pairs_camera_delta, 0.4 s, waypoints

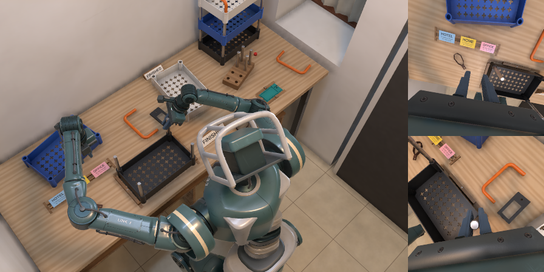R -162 -47 1785, -50 56 67, -23 -82 52, 13. L -436 78 1567, -1 54 84, 73 -57 37, 27. Base. Camera 2317, 1 -55 -84

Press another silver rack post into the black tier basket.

R: position x=-1 y=+8 z=+13 rotation rx=-0.1 ry=+0.3 rz=-0.2 grip=-13 | L: position x=-1 y=+0 z=+1 rotation rx=-0.1 ry=+0.0 rz=+0.0 | base forward=+0 left=+0 turn_left=+0.0
